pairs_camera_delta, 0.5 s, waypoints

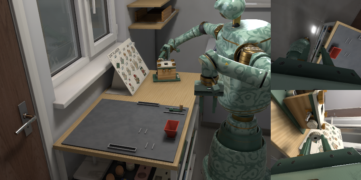R 187 -230 2020, -51 63 -58, -6 -70 -71, 33. L 296 80 1116, 6 90 42, -98 -3 21, 38. Base. Camera 772, -5 -90 -43

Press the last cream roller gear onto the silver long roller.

R: position x=+47 y=+22 z=+6 rotation rx=-20.6 ry=-4.7 rz=-2.6 grip=-10 | L: position x=+0 y=+0 z=+0 rotation rx=+0.3 ry=+0.8 rz=+0.2 | base forward=+0 left=-1 turn_left=+0.0
